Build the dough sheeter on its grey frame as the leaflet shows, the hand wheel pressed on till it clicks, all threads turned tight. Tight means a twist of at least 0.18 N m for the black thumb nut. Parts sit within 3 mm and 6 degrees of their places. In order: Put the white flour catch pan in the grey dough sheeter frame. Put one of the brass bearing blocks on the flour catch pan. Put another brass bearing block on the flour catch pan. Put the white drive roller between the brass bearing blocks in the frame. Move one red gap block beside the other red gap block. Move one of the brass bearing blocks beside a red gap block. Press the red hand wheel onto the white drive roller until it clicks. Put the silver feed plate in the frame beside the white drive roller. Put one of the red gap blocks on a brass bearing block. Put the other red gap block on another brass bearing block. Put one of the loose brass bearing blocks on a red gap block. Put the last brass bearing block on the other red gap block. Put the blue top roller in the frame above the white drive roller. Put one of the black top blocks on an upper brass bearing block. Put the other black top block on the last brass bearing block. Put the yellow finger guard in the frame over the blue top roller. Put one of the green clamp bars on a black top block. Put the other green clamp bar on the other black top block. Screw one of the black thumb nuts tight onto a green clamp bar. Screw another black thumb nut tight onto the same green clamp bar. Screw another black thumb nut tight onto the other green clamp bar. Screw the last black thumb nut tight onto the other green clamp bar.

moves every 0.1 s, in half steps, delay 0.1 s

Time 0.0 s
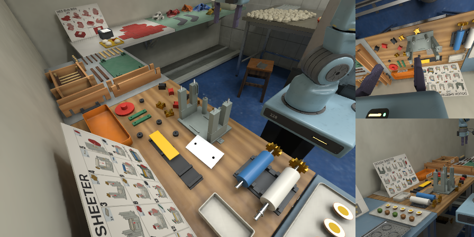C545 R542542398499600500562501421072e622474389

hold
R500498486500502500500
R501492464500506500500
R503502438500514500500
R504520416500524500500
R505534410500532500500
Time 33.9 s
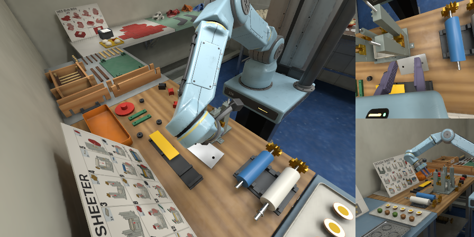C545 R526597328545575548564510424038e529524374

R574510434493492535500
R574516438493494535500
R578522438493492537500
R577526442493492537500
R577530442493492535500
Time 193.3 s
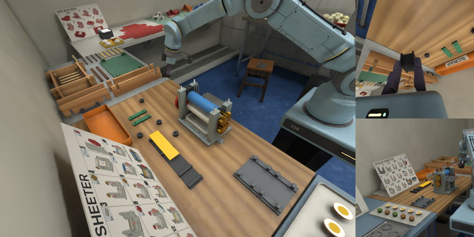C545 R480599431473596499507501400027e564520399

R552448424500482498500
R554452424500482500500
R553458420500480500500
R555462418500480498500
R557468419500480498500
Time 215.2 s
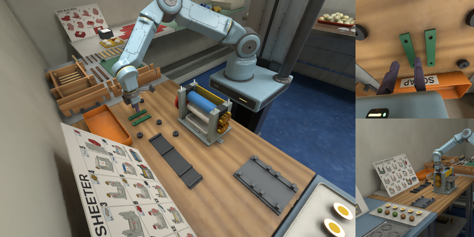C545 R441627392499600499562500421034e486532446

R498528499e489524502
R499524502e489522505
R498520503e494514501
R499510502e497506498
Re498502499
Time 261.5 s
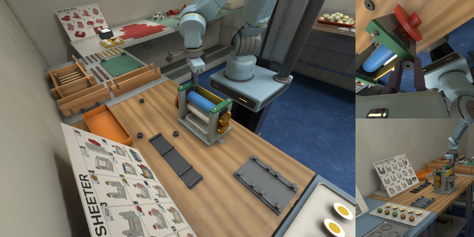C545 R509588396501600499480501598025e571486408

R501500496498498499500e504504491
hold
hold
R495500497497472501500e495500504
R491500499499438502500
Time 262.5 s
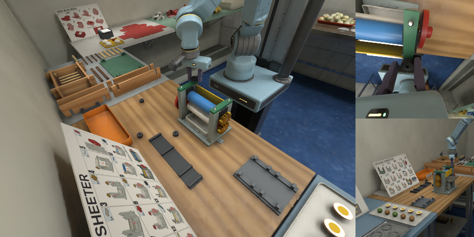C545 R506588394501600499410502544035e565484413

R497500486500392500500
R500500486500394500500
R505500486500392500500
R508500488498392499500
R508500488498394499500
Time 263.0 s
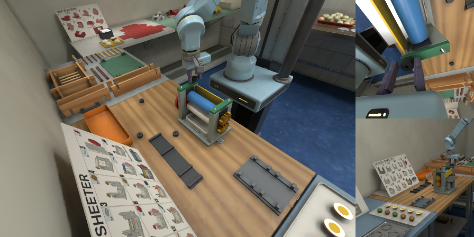C545 R506588391501600501417501445035e560482419

R510500492499394502500
R513500495499392502500
R515500496500390500500
R513500499500392500500
R513500502500392500500
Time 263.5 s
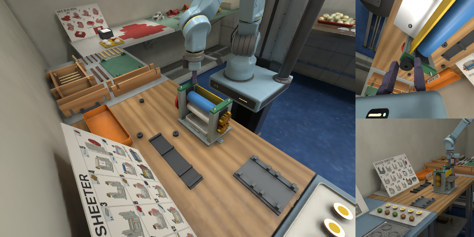C545 R509588389499600501505501400035e558481424

R513500506500392500500
R512500508500394500500
R510500510500398500500
R506500512500404500500
R499500512498418499465
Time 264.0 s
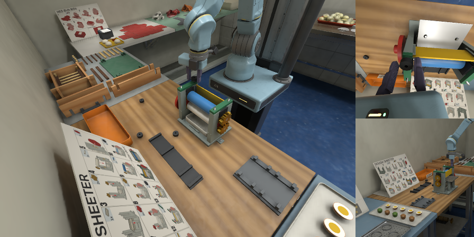C545 R512588391498600500587502450035e557480429

R497500508500446500500
R501500503500480500500
hold
R501500498500500500500
hold
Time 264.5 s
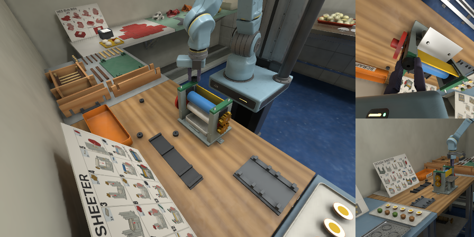C545 R512588392498600500598501481023e556479431

R503500499500502500500
R502500497500526500500
R499500494500560500500
R497500491500586500500
R496500492500600500500
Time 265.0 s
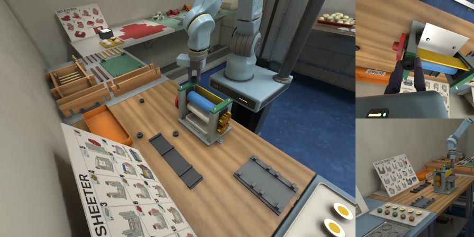C545 R512588391499600500589501454023e556480430

R494500491500606500500
R493500493500610500500
R492500494500608500500
R491500496500614500500e508504474
R491500499501616498500
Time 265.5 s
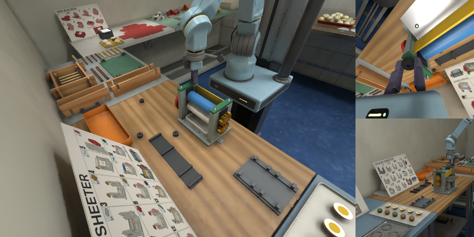C545 R509588390499600501509501400023e557481426

R492500502501616498500
R493498503501614498500
R494498505501614498500
R495498507501614498500
R497498508501616498500
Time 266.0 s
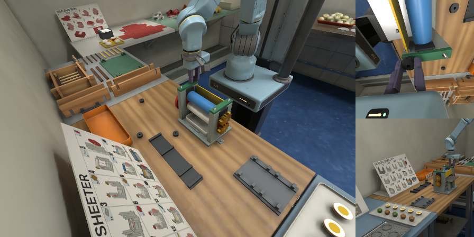C545 R506588392500600500416500446023e560482421

R500498507501614498500
R502498508501612498500
R503498507499600497500e520508475
R502498504499578497500
R503498502499562497500
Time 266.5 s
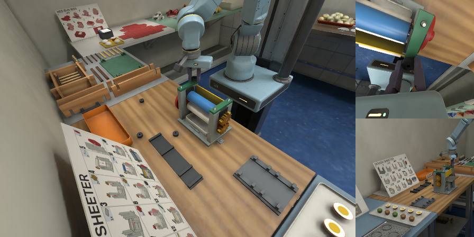C545 R506588394500600500409500540023e564483415

R503498499499556497500
R503498499499552497500
R503498499498550499500
R503498499498540499500
R501498498498520499500
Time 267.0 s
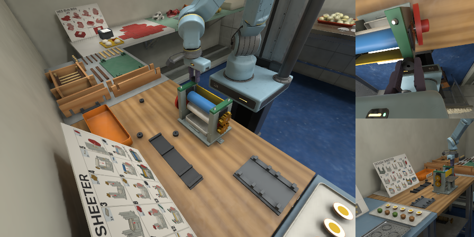C545 R507588395501600499439501579023e568484411

hold
hold
R501498498498518499500
R503498499498538499500
R503498499498546499500
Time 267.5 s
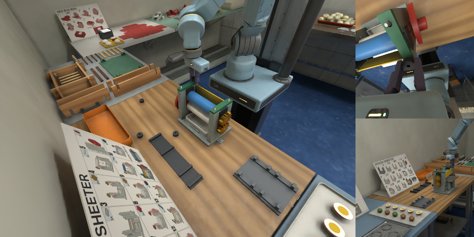C545 R508588396501600499451501587023e569485410

R503498499500548500500
R504498498500546500500e523516470
R504498498500542500500e528524456
R501498498500526500500
hold
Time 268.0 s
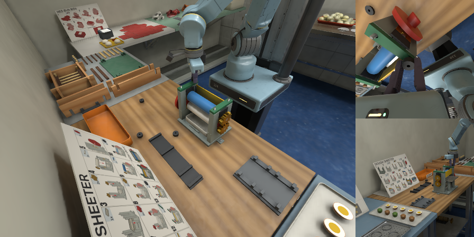C545 R509588396500600499491501600023e575489401

R499498497498502499500
hold
R499498497500500500511e503504495
Re506508492
Re505508489
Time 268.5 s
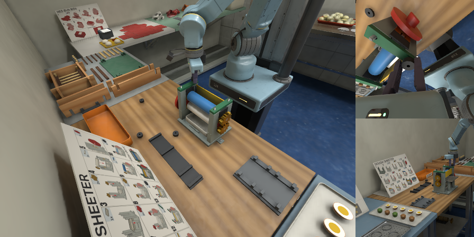C545 R509588396500600499492501600031e576490400

hold
R499498497498496499500e499502497
R496498499498474499500e494498505
R493498500497450501500
R489500498497430501500
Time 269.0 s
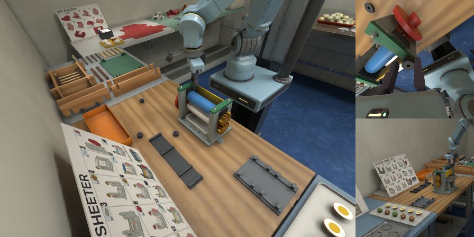C545 R509588396501600499479501598034e576491399

R491500496500418500500e465476544
R493500493499426502500
R497498493497438501466
R499498494500466500500
hold
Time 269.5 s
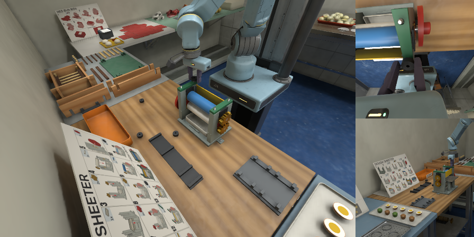C545 R507588395501600499425501566027e569486409

hold
hold
hold
R501500498498504499500
R503500499498520499500
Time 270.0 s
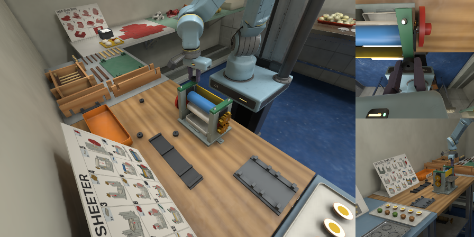C545 R507588395501600499424501565025e568485409

R504500501500536500500
R506500499500546500500
R506500499500550500500
R506500499500548500500
R506500499500544500500
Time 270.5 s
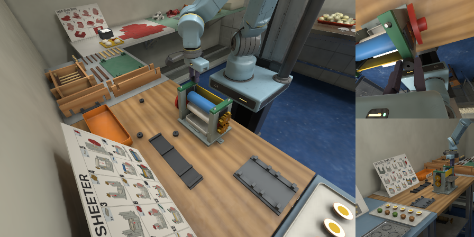C545 R507588396500600499451501587025e571487406

R504500498500528500500
hold
hold
R502500497498500499510
R502500497499500497509
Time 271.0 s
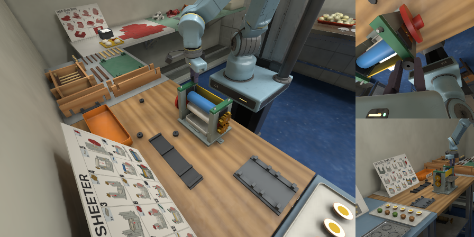C545 R508588396500600499466501594025e574488403

hold
R501500496500502500500
R501500496500498500500
R498500496500476500500
R495500497497452501500
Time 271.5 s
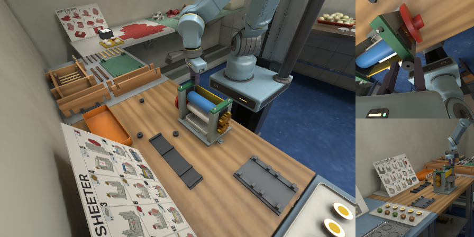C545 R508588396501600499463501593034e573488403

R493500495497430501500
R493500493500418500500
R494500491500426500500
R498498492498442499466
R501498496497466501500
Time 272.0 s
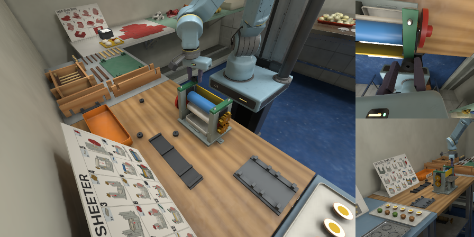C545 R506588395501600500414501552034e568485410

hold
R501500498
hold
hold
R501500498501504498500
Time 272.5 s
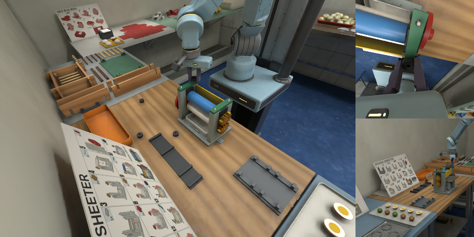C545 R506588394501600499410501543024e567484412

R503500499501518498500
R503500502500536500500
R503500502500546500500
R503500502500550500500
R504500501500550500500
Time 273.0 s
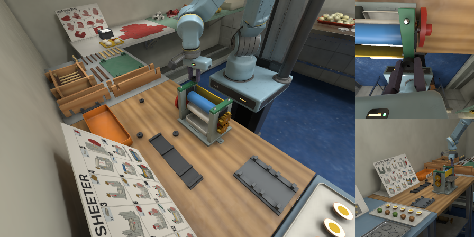C545 R507588395501600499424501565024e568485409

R504500501500542500500
R503500499500526500500
hold
hold
R503500499500520500500
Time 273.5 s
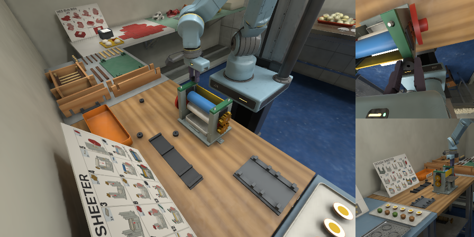C545 R507588396501600499443501582024e571487406

R506500499500538500500
R506500499501546498500
R506500499501550498500
R506500499500548500500e515510481
R506500499500542500500
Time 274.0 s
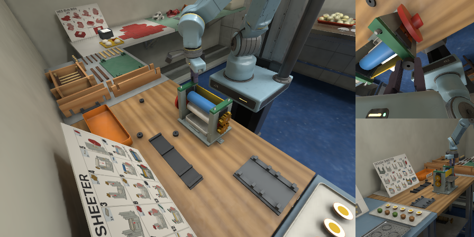C545 R508588396500600499476501597024e574489402

R504500498500526500500
hold
hold
R501500498500500500510
hold
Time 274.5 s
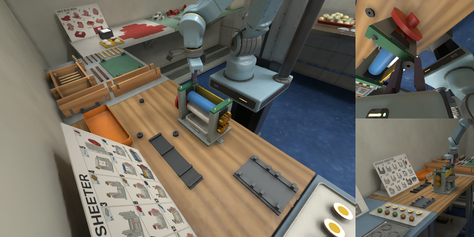C545 R509588396500600499492501600025e576490399

hold
hold
R499500497498496499500
R498500499498476499500
R496500499497452501500
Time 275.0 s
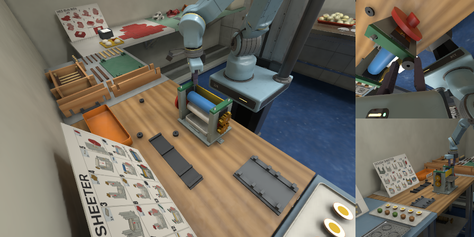C545 R509588396500600499488501599034e576490400

R491500499499430502500
R488500496500420500500
R492500494500424500500
R497500493499442502466
R501498496499466502500
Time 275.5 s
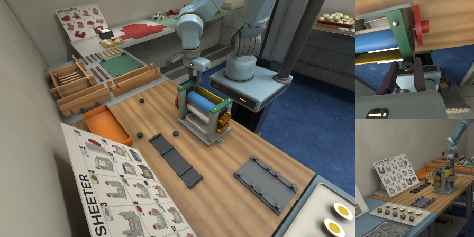C545 R507588395501600499430501572034e569486407

R501498496
hold
hold
hold
R499498497498504499500
R501498498498520499500
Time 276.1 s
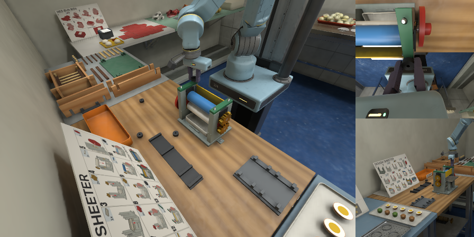C545 R507588395501600499423501564025e568485409

R503498499498538499500
R506498499499548497500
R506498499499550497500
R506498499498548499500
R506498499498546499500
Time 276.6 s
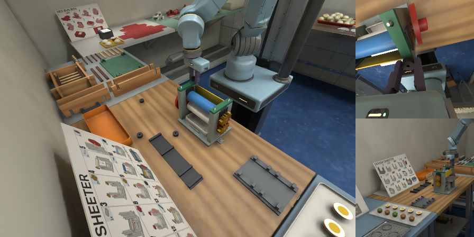C545 R507588396501600499447501585025e571487406

R504498498498530499500
hold
hold
R501498496498502499510
R501498496498502499509
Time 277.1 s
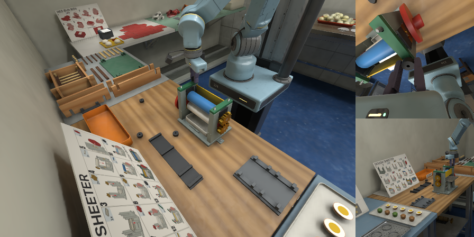C545 R508588396500600499466501594025e573488403

hold
hold
R501498496500496500500
R498498496500476500500
R495498497497452501500
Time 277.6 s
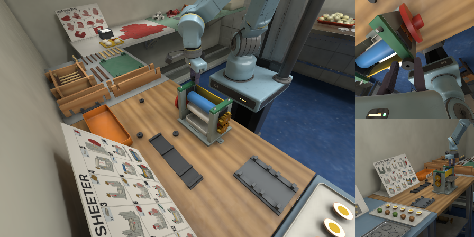C545 R508588396501600499465501594034e573488403

R492498494497432501500
R491498492497420501500
R494500491500426500500
R498500492500442500466
R501500496498468499500
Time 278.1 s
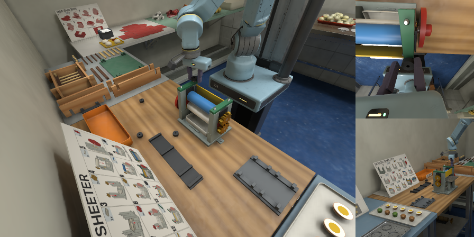C545 R506588395501600500417501556034e567485410

R501500498498490499500
R501500498
hold
hold
R500500500500504500500
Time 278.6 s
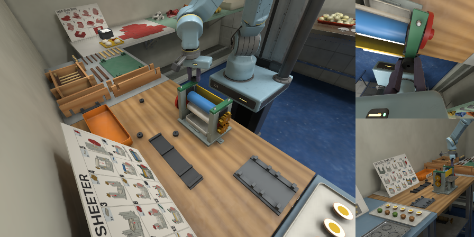C545 R506588394501600499410502543024e566484411

R500500500500518500500
R502500501500536500500
R503500502500546500500
R503500502500548500500
R504500501500546500500
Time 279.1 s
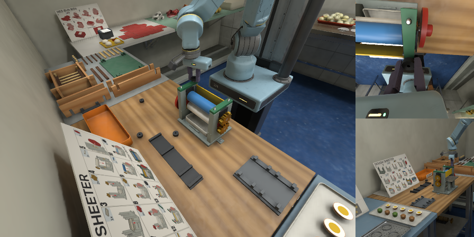C545 R507588395501600499422502563024e568485409

R504500501500542500500
R503500499500526500500
R501500498500510500500
hold
hold
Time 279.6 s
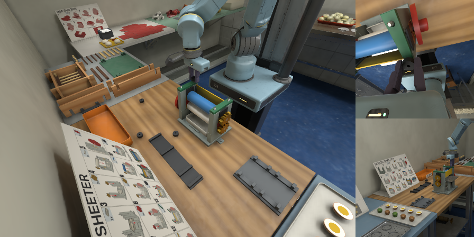C545 R507588395501600499443502582024e571486406

R503500499500518500500
R504500501501536498500
R506500499501546498500
R506500499500548500500e516508484
R506500499500548500500
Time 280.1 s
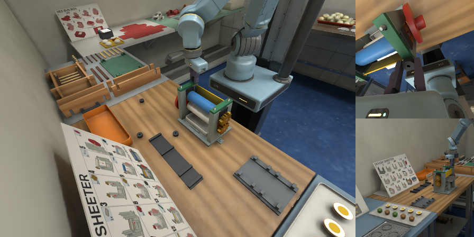C545 R508588396501600499463501593023e573488403

R506500499500542500500e519516472
R504500498500526500500
hold
hold
R501500498498502499511
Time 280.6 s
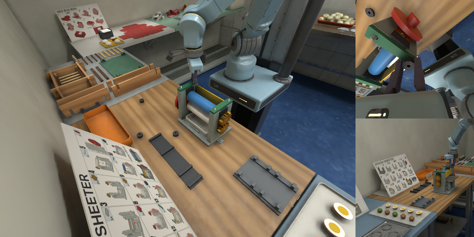C545 R509588396500600499491501600023e576491399

hold
hold
hold
R501498498500496500500
R498500499500474500500
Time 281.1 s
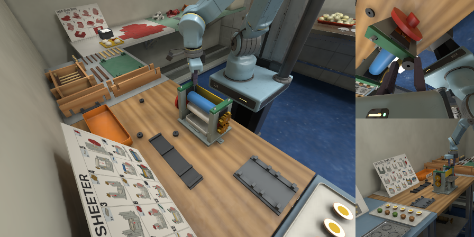C545 R509588396500600498492502600035e576491399

R494500501500450500500
R491500499497430501500
R491500496497418501500
R493498493499424502500
R496498492500440500466
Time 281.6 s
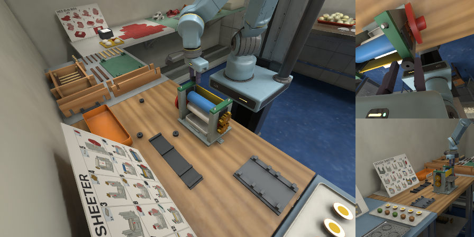C545 R507588396501600498445502584035e571487406

R499500494500468500500
R501500496500490500500
hold
hold
hold
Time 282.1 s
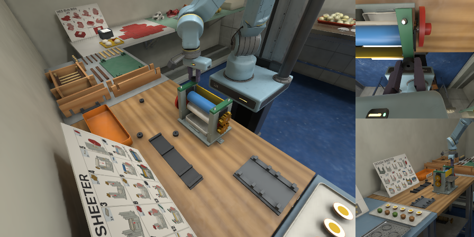C545 R507588395501600499424501564024e569485409

R501500498498504499500
R503500499498520499500
R504500501498538499500
R504500501498548499500
R506500499500550500500
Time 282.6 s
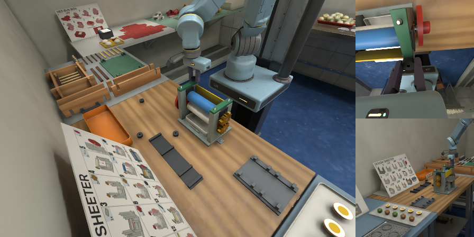C545 R507588395501600499433501574024e570486407

R506500499500550500500
R506500499498544499500
R504500498498528499500
hold
hold
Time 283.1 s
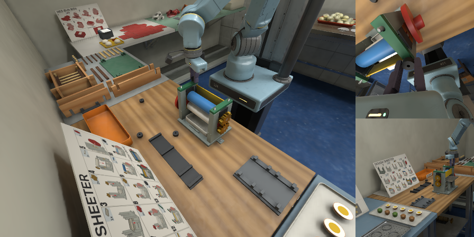C545 R508588396500600499464501593024e573488403

R502500497498504499510
hold
hold
hold
R502500497500498500500
